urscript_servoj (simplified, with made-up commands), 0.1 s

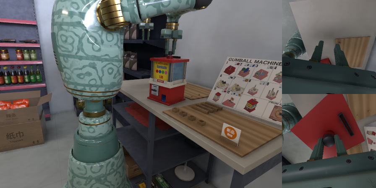R joints 109 32 -96 110 136 -106 28, 418 -109 1105, -1 0 -100, 99 -14 -1, 29. L joints 111 52 -88 84 148 -133 -24, 507 339 1187, 0 0 -100, 95 -30 0, 30. Torso joints 375. Base. Camera -174 -877 1143, 45 84 -29, 88 -47 3
right: servoj([1.9093, 0.5609, -1.6766, 1.9158, 2.3654, -1.8445, 0.4913])
right: rq_move(187)
left: servoj([1.9419, 0.9019, -1.5395, 1.4664, 2.5798, -2.3275, -0.4255])
left: rq_move(186)
set_torso([0.375])
set_base([0.000, 0.000, 0.0000])

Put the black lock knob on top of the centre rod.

right: servoj([2.0012, 0.5407, -1.7853, 1.9096, 2.3758, -1.7401, 0.9129])
right: rq_move(193)
left: servoj([1.9406, 0.9021, -1.5387, 1.4641, 2.5791, -2.3275, -0.4280])
set_base([0.000, 0.000, 0.0001])
